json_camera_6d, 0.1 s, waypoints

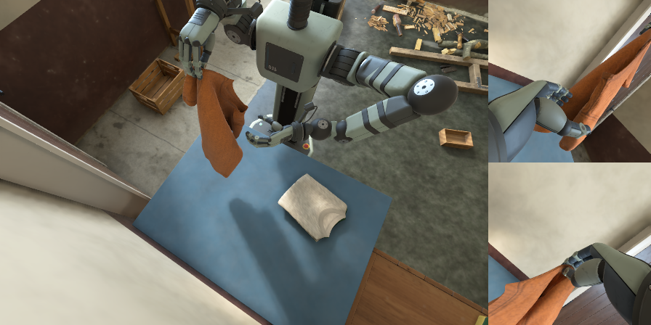R -97 -199 503, -13 74 65, -48 53 -70, 0, tips 13 42 100, 19 48 106, 4 48 106, -11 41 102. L 35 -114 713, -85 -47 24, 53 -80 29, 60, tips 12 -3 105, 18 -76 105, 3 -76 105, -11 -76 102. Base. Camera 1748, -5 -37 -93
{"right": {"position": [-0.097, -0.199, 0.503], "rotation": [0.870, 0.405, -0.282, -0.475, 0.531, -0.701], "gripper": 0.000, "thumb": [0.013, 0.042, 0.100], "index": [0.019, 0.048, 0.106], "middle": [0.004, 0.048, 0.106], "ring": [-0.011, 0.041, 0.102]}, "left": {"position": [0.035, -0.114, 0.713], "rotation": [-0.051, -0.375, -0.926, 0.528, -0.797, 0.293], "gripper": 0.060, "thumb": [0.012, -0.003, 0.105], "index": [0.018, -0.076, 0.105], "middle": [0.003, -0.076, 0.105], "ring": [-0.011, -0.076, 0.102]}, "base": [0.000, 0.000, 0.000]}

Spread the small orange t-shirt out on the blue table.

{"right": {"position": [-0.097, -0.199, 0.503], "rotation": [0.871, 0.397, -0.290, -0.477, 0.536, -0.696], "gripper": 0.000, "thumb": [0.017, 0.067, 0.083], "index": [0.016, 0.025, 0.094], "middle": [0.004, 0.036, 0.099], "ring": [-0.011, 0.041, 0.102]}, "left": {"position": [0.030, -0.117, 0.713], "rotation": [-0.049, -0.374, -0.926, 0.540, -0.790, 0.290], "gripper": 0.060, "thumb": [0.013, -0.003, 0.105], "index": [0.018, -0.075, 0.106], "middle": [0.003, -0.076, 0.105], "ring": [-0.011, -0.076, 0.102]}, "base": [0.000, 0.000, 0.000]}
